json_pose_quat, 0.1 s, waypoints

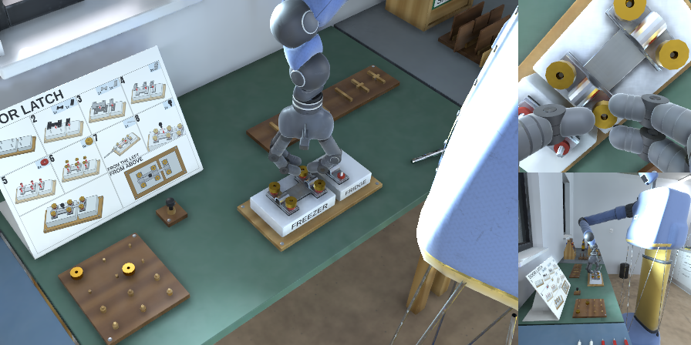R 501 -184 75, 0 0 -100, 93 37 0, 12, tips 0 -20 159, 15 13 161, -15 15 161. Base. Camera 48 766 1111, 36 -61 -71, -86 -52 1
{"arm": {"position": [0.501, -0.184, 0.075], "rotation": [0.003, -0.560, -0.828, 0.000], "gripper": 0.012, "thumb": [0.000, -0.020, 0.159], "index": [0.015, 0.013, 0.161], "middle": [-0.015, 0.015, 0.161]}, "base": [0.000, 0.000, 0.000]}

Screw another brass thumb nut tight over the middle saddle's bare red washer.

{"arm": {"rotation": [0.000, -0.566, -0.824, 0.001], "gripper": 0.022, "thumb": [0.000, -0.024, 0.159], "index": [0.015, 0.020, 0.161], "middle": [-0.015, 0.021, 0.161]}}
